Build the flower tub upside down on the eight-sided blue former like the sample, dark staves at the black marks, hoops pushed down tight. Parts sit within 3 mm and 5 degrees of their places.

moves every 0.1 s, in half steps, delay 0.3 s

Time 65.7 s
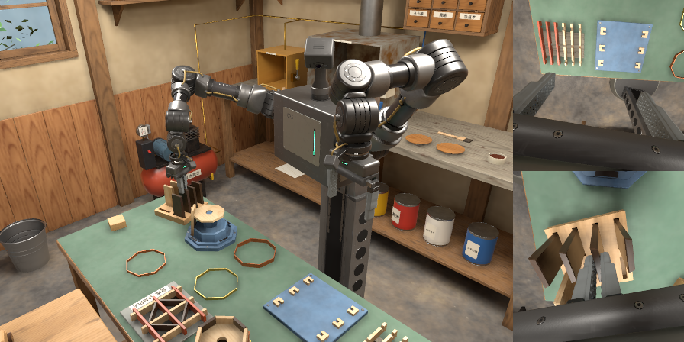C527 R422700604500600500448500414007e426602660 L551628450500600500447500585110e604558485

R508386484500536500500
R514418466500570500500e529440476
R517460454497598501500e517462461
R518486448499610502500e507482455
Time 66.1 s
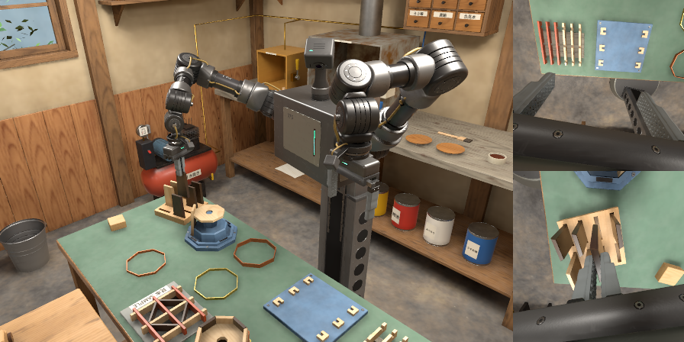C527 R422676604500600500446499416007e432588662 L551628450500600500447500585110e604558485

R520502444497616501500e495506455
R521506447496616500500e493512454
R521506447494616501500e501500453
R521504447494616501500e506492452
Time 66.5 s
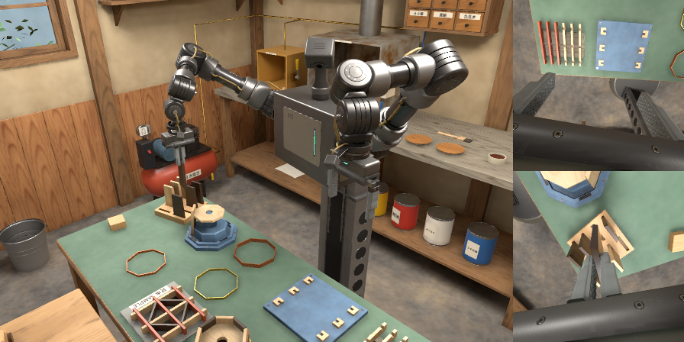C527 R425669597499600499411498455007e434583657 L552628450500600500447500585110e604558485

R522504445496618500500e507494450
R522504445494618499500
R519504446494616499500
R519504446494616499500e506504452
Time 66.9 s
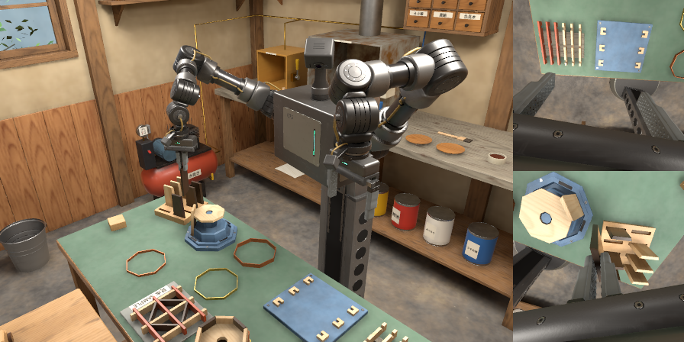C527 R429670585497600498407498537007e434583645 L551627450500600500447500585110e604558485

R519504446492616497500e513496449
R523506448492616497500e512498451
R524504446492616497500
R521504447492614497500e510506450
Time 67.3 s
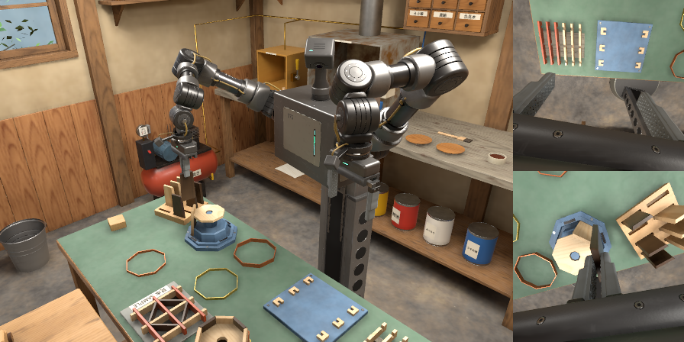C527 R432670576496600497449501586007e434585638 L551628450500600500447500585110e604558485

R517504449492612497500e516500451
R517504454492602497500e515502457
R515502465492582497500e507510466
R511502474495558497500e503510476
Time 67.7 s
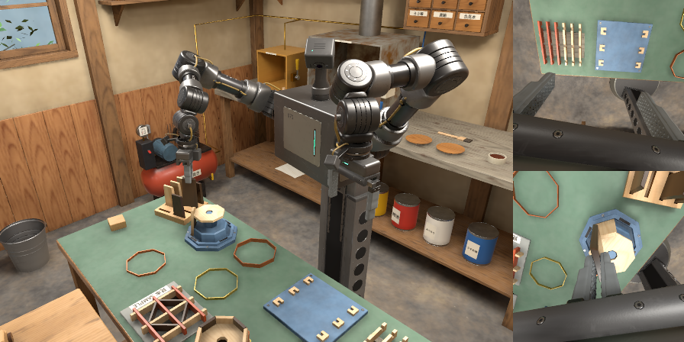C527 R437671566495600495523506597007e436585629 L552628450500600500447500585110e604558485

R506502487497532498500
hold
hold
hold
